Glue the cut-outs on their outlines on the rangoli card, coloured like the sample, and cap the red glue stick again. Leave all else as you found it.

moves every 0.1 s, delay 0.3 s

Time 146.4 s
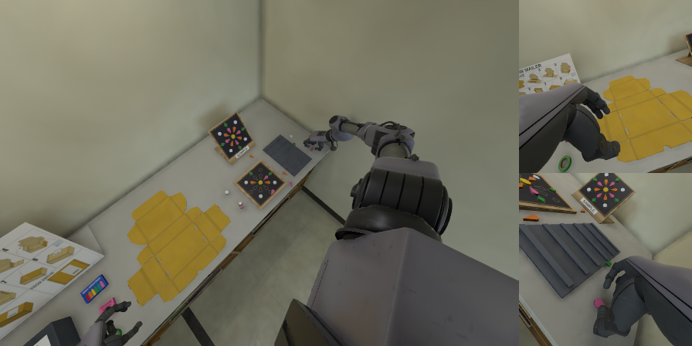C565 R578716392500600500412500548016t516525608i523567610m505544574r489540566l473537559e600611327 L406661207522594526577499436050t515486624i523421625m505421625r489459566l473462559e477641133 E440565

Rt500502500i500495500
Rt500503500i500495500
Rt500504500i500495500
Rt500504500i500495500
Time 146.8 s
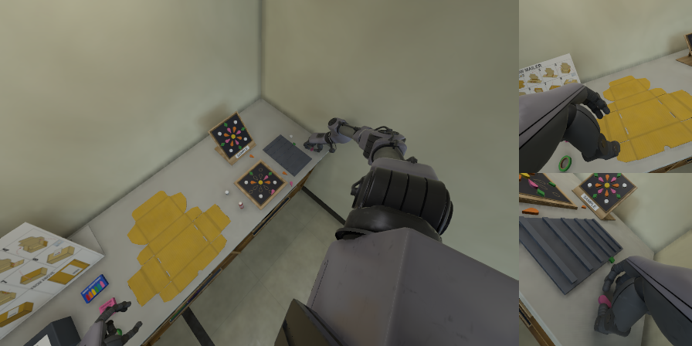C565 R578719392500600500412500548011t516527609i522561610m505544574r489540566l473537559e598614326 L406661207522594526577500436050t515486624i523421625m505421625r489459566l473462559e477641133 E440565

Rt500504500i500495500
Rt500504500i500495500
R500501500t500501499i500498499
Rt501504498i500496497m500500498r500500499l500500499
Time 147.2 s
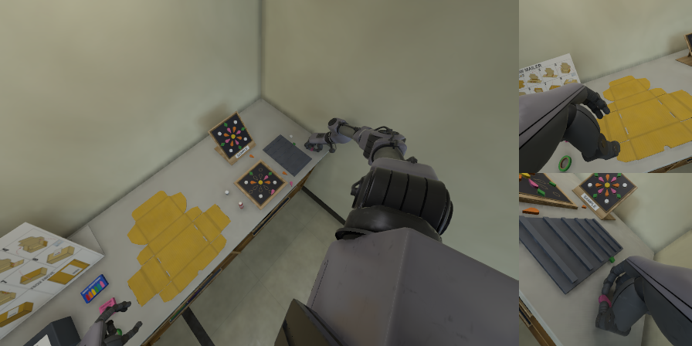C565 R578719392500600500412500548004t516531609i522556610m505544574r489540566l473537559e598613326 L406661207522594526577500436050t515486624i523421625m505421625r489459566l473462559e477641133 E440565

Rt501507496i500494495m500500497r500500497l500500497
R500499499m500500497
R497491497500499500500t501508497i500492496m500500497r500500497
R491482493500496500500m500500497r500500497l500500498
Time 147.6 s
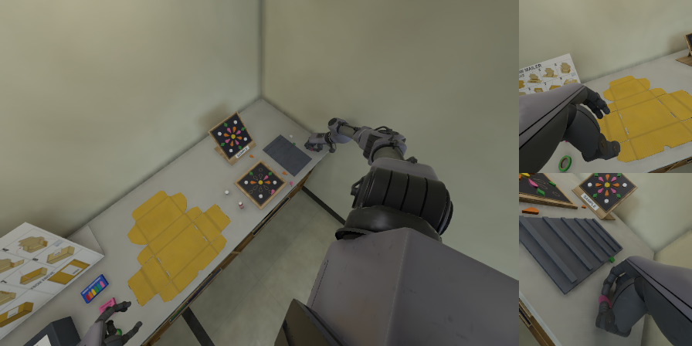C565 R578719393500600500412500548004t516531609i522555610m505544572r489540565l473537558e598614326 L406661207522594526577500436050t515486624i523421625m505421625r489459566l473462559e477641133 E440565

R478479483500489500500m500500497l500500498
R464481470500483500500m500500497r500500497l500500498
R456486462500479500500m500500497r500501497l500501498
R453489459499479500500
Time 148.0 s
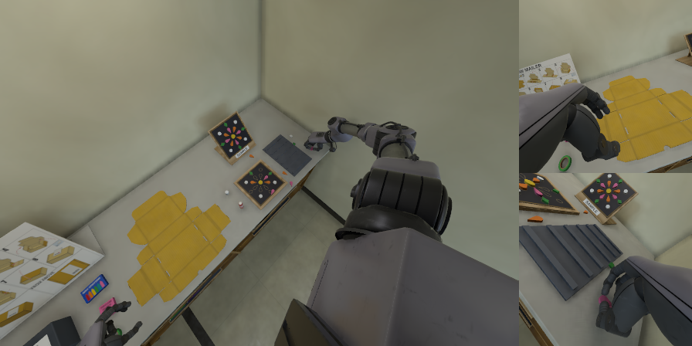C565 R574713389500600501409500541004t515531609i522555610m505544569r489540561l473537555e604605328 L406661207523594526577499436050t515486624i523421625m505421625r489459566l473462559e477641133 E440565

R453490460499483500500m500500497r500501498l500501498
R453491460499487500500
R458492464m500501498r500501498l500501498
R462493468500497501500
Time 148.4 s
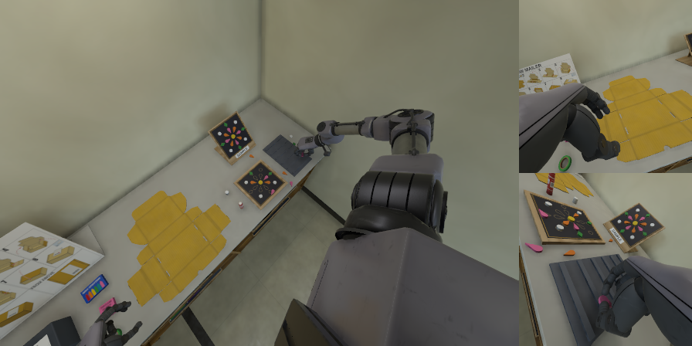C565 R555708372501600501401501514004t515531609i522555610m505544565r488541558l473538553e607595330 L406661207522594526577499436050t515486624i523421625m505421625r489459566l473462559e477641133 E440565

R464493470
R459492467
R455491462
R452492460
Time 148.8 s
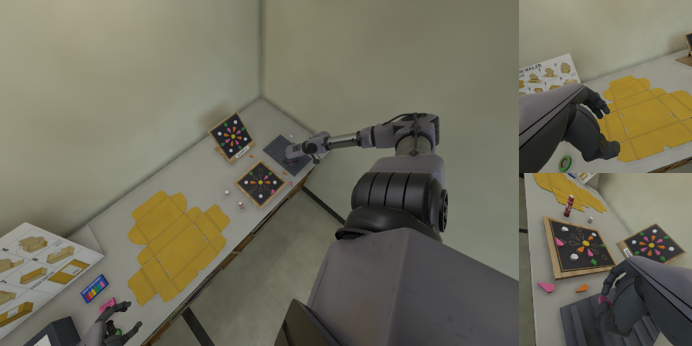C565 R538704358501600500400501507004t515531609i522555610m505545563r488542556l472539551e611600325 L406661207522594526577499436050t515486624i523421625m505421625r489459566l473462559e477641133 E440565

R452493461
R451494460
R452494459
R451495458
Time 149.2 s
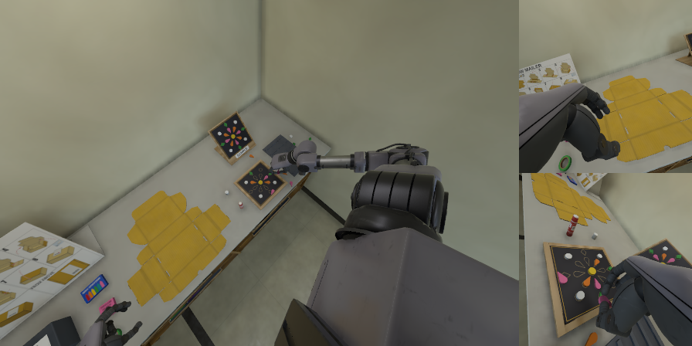C565 R519701341500600500400500508004t515531609i522555610m505545563r488542556l472539551e609621308 L406661207522594526577499436050t515486624i523421625m505421625r489459566l473462559e477641133 E440565

R452496460
R451497459
R453497460
R457498462
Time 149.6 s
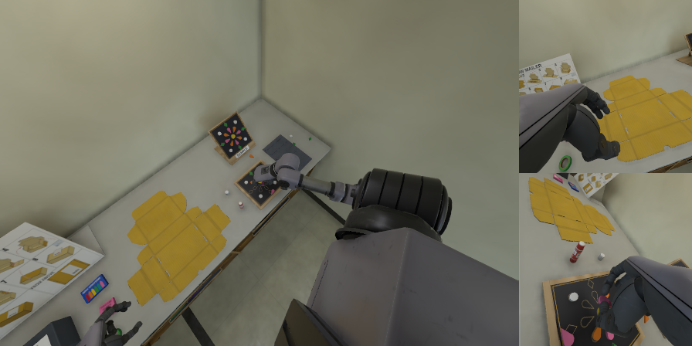C565 R498699324500600501400500508004t515531609i522555610m505545563r488542556l472539551e591644282 L406661207522594526577499436050t515486624i523421625m505421625r489459566l473462559e477641133 E440565

R462499467
R475505478
R488509489
R497508497
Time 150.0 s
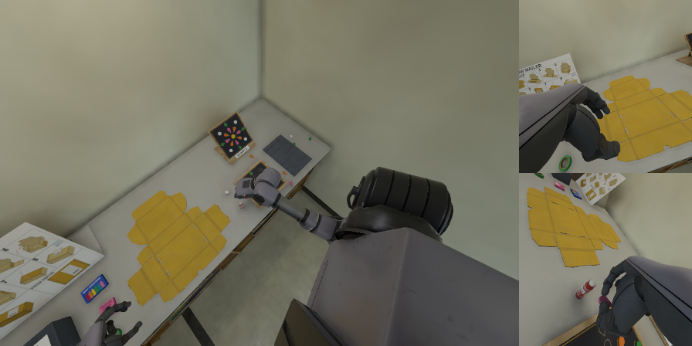C565 R480698308500600500400500507004t515531609i522555610m505545563r488542556l472539551e566652258 L406661207522594526577500436050t515486624i523421625m505421625r489459566l473462559e477641133 E440565

R500504500
R501504500
R502503499
R502500499
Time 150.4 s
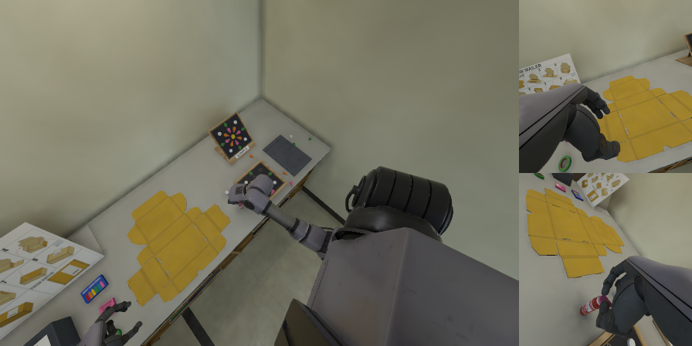C565 R476700305500600501400500507005t515531608i522555610m505545563r488542556l472539551e562652254 L406661207522594526577500436050t515486624i523421625m505421625r489459566l473462559e477641133 E440565

R502497501500502500500
R506494508500506500500
R512495517500512500500
R521506531500521500500
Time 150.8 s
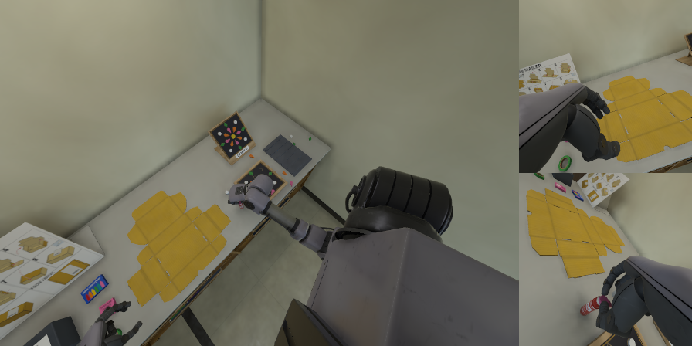C565 R477699305500600500400500508004t515531609i522555610m505545563r488542556l472539551e562652254 L406661207522594526577499436050t515486624i523421625m505421625r489459566l473462559e477641133 E440565

R528518541500528500500
R530526543500530500500
R528529540501528500500
R519524528501520501500
